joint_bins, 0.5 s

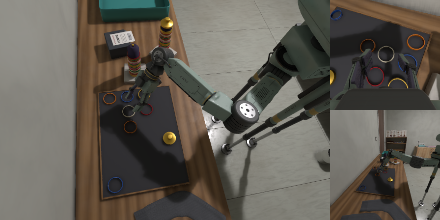R joints -40 102 88 98 118 90 100, 872 -6 72, 55 33 -76, 40 -91 -11, 68. Torso joints 559. Base. Camera 881 383 841, -17 -39 -91, -98 20 9

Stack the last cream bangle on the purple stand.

130 125 133 121 133 124 129 144 128 128 128 128
